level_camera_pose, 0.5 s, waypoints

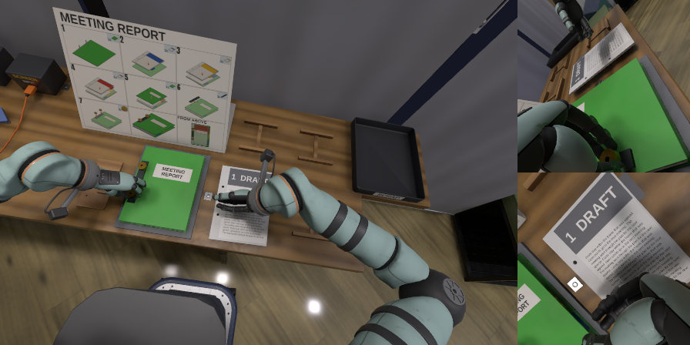R -23 569 187, -93 34 13, 34 94 -5, 15, tips 13 26 104, 18 53 105, 3 53 105. L -246 633 214, -1 100 0, -97 -1 -26, 11, tips 13 -25 104, 18 -48 104, 2 -50 105. Base. Camera 679, 11 90 42, 99 -12 0
R494642297407534513534594495015t500500500i500500500m500500500 L438658304499600500403499474011t500500500i500500500m500500500 B500500500

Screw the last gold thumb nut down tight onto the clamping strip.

Rt500499500i501500500 L438659303500600500429500570000t499482494i499507498m502509496
